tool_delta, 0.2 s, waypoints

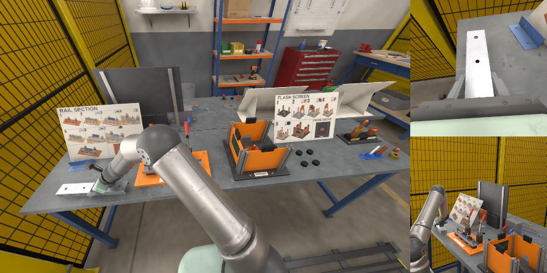R -517 625 338, -76 64 -5, -6 0 100, 52. Base. Camera 659, 0 67 75, 100 0 0

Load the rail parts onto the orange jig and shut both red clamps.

R500505459499500501490 B500500500
